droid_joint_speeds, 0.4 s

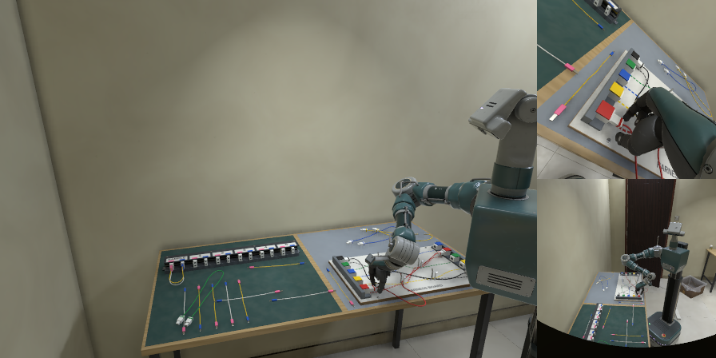R joints 75 35 -113 134 39 -109 146, 362 -103 37, 0 0 -100, 74 -67 0, 11, tips 15 29 124, 15 66 125, 6 45 71, -10 41 63, -21 39 59. Torso joints 696. Base. Camera 91 928 745, 55 -78 -29, -82 -57 -2

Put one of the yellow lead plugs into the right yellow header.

[0.13, 0.09, 0.14, 0.10, 0.25, -0.04, -0.06, 0.86, 0.000, 0.000, 0.000, 0.000, -0.007, 0.003, 0.001, 0.000, 0.004, 0.000, 0.000, 0.005, 0.000, 0.000, 0.000, 0.001, 0.000, 0.000, -0.003]
